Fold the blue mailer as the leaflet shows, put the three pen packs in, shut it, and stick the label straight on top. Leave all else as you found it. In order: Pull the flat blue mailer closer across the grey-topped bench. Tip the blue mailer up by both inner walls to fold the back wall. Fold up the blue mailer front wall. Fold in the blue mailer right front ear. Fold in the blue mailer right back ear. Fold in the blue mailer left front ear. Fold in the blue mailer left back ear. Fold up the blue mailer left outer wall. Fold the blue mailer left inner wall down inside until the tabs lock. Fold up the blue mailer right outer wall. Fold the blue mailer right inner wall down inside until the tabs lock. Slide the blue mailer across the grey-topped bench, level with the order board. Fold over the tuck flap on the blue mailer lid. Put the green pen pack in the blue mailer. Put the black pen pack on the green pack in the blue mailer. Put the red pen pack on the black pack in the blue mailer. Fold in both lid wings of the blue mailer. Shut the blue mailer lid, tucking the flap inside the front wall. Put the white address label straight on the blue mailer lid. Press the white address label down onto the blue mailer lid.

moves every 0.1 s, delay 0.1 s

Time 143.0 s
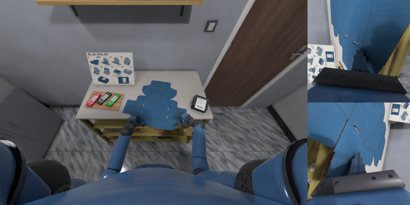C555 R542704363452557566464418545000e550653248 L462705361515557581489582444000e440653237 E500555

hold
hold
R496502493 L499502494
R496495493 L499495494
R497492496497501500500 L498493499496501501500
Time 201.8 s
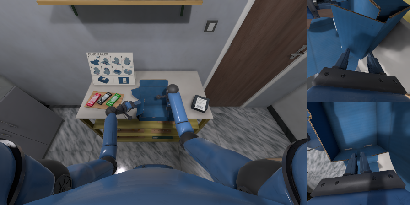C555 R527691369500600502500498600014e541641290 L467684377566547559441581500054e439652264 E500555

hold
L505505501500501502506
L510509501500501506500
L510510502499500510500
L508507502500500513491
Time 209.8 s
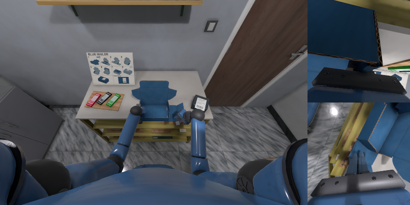C555 R540691346464585539441447561007e550654245 L469702376501581559400500502013e447651264 E500555

R505524487515490503493
R504525488516491503500
R503526489517493502500
R503526492517494501500
R502524496517494501500
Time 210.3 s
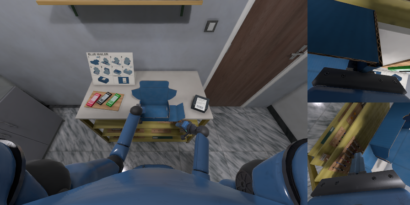C555 R542705339452569554436430532000e546653232 L469702376501581559400500502013e447651264 E500555

R501520500516494500500
R500515502515495498500
R499509503512496498500
R500505503508497498500
hold
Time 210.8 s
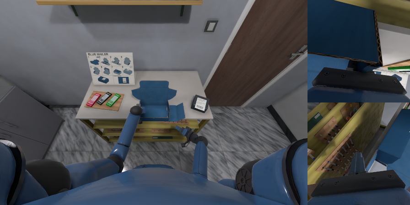C555 R542715339446552567434425505000e544653232 L469702376501581558400500502013e447651264 E500555

R500500501501500500500
hold
hold
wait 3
R499500499500499500500
hold
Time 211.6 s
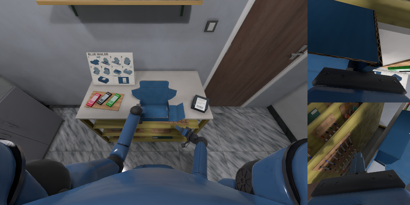C555 R542715340446550568433426501000e545653233 L469702376501581558400500502013e447651264 E500555

hold
R498500509500501500500
R497500518
R497499520
R498497518
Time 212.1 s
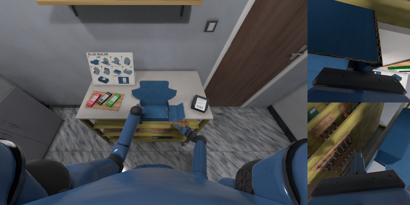C555 R542715344446550568433426501000e546653236 L469702376501581559400500502013e447651264 E500555

R499489511500500501500
R500481504500501503500
R500476501500501504500
R498474501500500505510
R495475503500499507508
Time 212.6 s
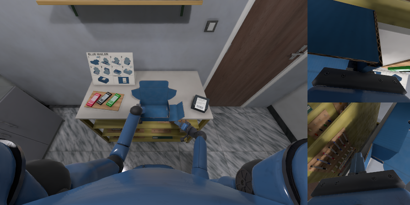C555 R541708349445548568436423502000e547653238 L469702376501581558400501501013e447651264 E500555

R493478505500500508513
R495483512500499508500
R495489518500497507518
R496492524499497505500
R496494527498497504519
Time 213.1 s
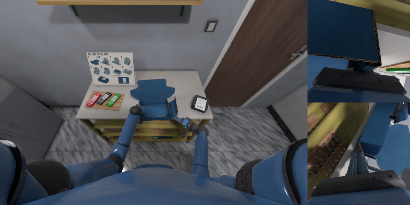C555 R538698353437541566446416501007e549654242 L469702376501582558400503498013e447651265 E500555

R497495529498496504500
R496496530498496503500
R495495530499499503500
R494494528
R493489523500501501500
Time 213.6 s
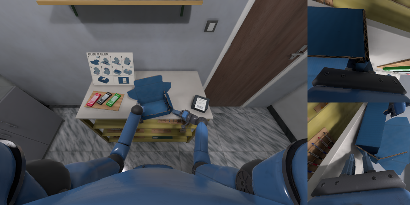C555 R537695366430539560452412501026e554653257 L467702376495582558400500492016e448651266 E500555

R491485518500501501513
R488482515
R489483509500501500525
R490488506
R492494503500500500535
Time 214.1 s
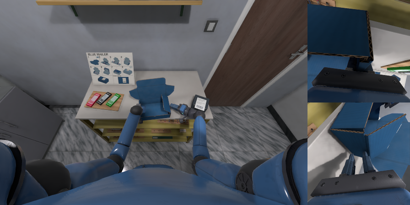C555 R532687374430538560453412501026e554652262 L469701376501582558400501500015e447651265 E500555

R492497501500500499500
R490497500500500499522
R490501499499500498500
R494501501500500496496
R493503501500500491500
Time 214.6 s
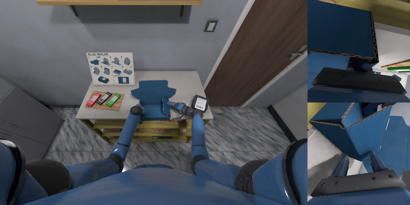C555 R528685375431539561451413501063e553652262 L469702376501582558400500501013e447651265 E500555

R493504500499500487492
R493504500500500484500
R494504500500500482496
R495504501500500481500
R495505501499500481493
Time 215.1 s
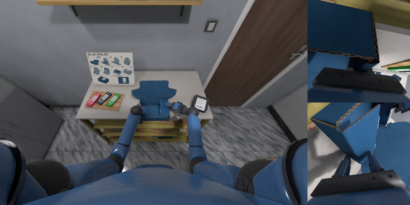C555 R525687375443556560431428502051e551652260 L469702375500582558400500501013e447651265 E500555

R496505501499500481500
R495506500500499481490
R496508500500499481490
R496509500499500482490
R498513500499500483490
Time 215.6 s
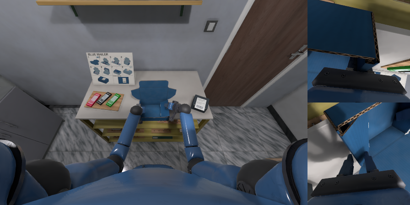C555 R524690375468573560409458502035e548652260 L469702375500582557400500500013e447651265 E500555

R498516500499499484500
R499518500498499486500
R501516500498500489500
R501518499499500493497
R502524499498500496496
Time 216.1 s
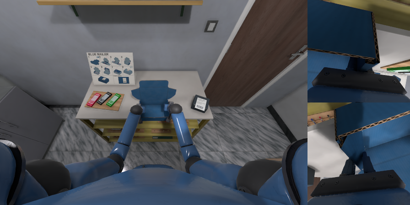C555 R525694376491579560401487502025e546652262 L469702375500583556400500500013e447651266 E500555

R503529499497500495500
R505532498497500492500
R506532498497500492500
R506532497496501494500
R506528497496501496500
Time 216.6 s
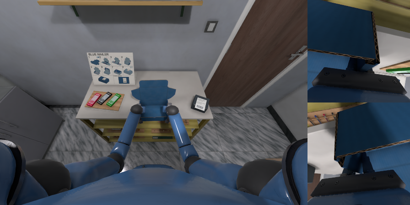C555 R525699377498579562400496501023e546652263 L469703375499584554400500499013e448651267 E500555

hold
R501502503500500500500 L501502503500500500500
hold
hold
hold
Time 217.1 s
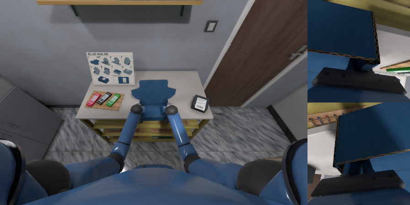C555 R525700376499580559400498502022e545651263 L469702375499584554400499499013e448651266 E500555

hold
hold
R502503503500498499500
R504504506500496498500
R504507507 L500502500500501500500
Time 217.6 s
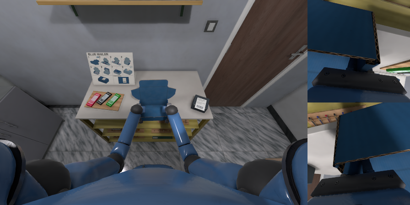C555 R525700376499580559400498501022e545651264 L469702375499584554400500498013e448651267 E500555

R504512505500498499500
R504516504
R504520504 L500502500
R504520504
hold
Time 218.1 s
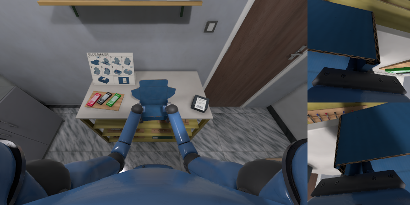C554 R526701379499581559400500498022e545651267 L469702376498584554400500496013e448651269 E500555

R504519504
hold
hold
hold
hold
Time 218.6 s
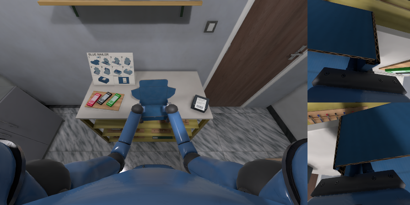C554 R526701379499581558400501498022e545651268 L469702376498584554400500496013e448651269 E500555

hold
hold
R503514504502499501490
R503510504502499501490
R503507505503499501490
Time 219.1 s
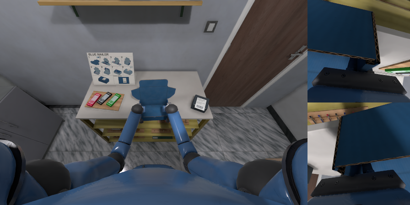C555 R526702378500582558400501498022e545651267 L469702376498584554400500496013e448651268 E500555

R503504505
hold
hold
hold
hold
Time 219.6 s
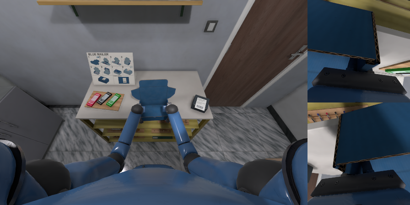C555 R526701378499581559400501498021e545651266 L469702375498584554400500496013e448651267 E500555

R501507503501499501495
hold
R501507503501500500496
hold
hold
R501513503
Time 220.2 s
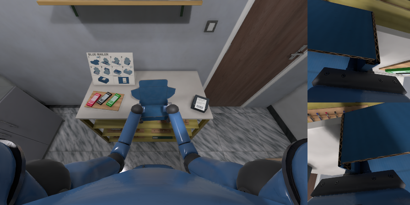C555 R526701378498581559400500496013e545651266 L469703376498584554400500496013e448651267 E500555

R501518502
R502520502
R502522503
hold
R502522503500501500510
R502523503500501500505
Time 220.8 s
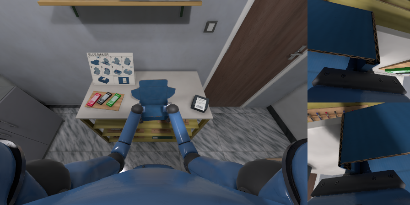C554 R526701379498581559400500496013e545651268 L469703376498584554400500496013e448651269 E500555

hold
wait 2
R502518503502501500500
hold
R502520503
R502522503
